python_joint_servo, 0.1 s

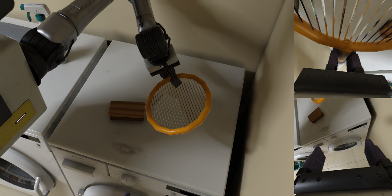R joints 72 26 -51 94 -75 80 -23, 528 -18 252, -13 76 -63, 99 4 -16, 94. L joints -21 102 24 136 79 -97 3, 353 436 177, 13 39 -91, -71 -61 -36, 21. Torso joints 281. Base. Camera 624 -182 846, -32 56 -77, 87 49 0
right.servo_j([1.263, 0.454, -0.896, 1.646, -1.301, 1.394, -0.410])
right.gripper.move(0.094)
left.servo_j([-0.360, 1.780, 0.420, 2.377, 1.384, -1.686, 0.055])
left.gripper.move(0.021)
torso.move(0.281)
base.move(0.000, 0.000, 0.000)

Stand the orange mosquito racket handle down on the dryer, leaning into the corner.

right.servo_j([1.264, 0.453, -0.897, 1.644, -1.301, 1.394, -0.411])
left.servo_j([-0.230, 1.623, 0.413, 2.356, 1.306, -1.805, 0.056])
left.gripper.move(0.000)
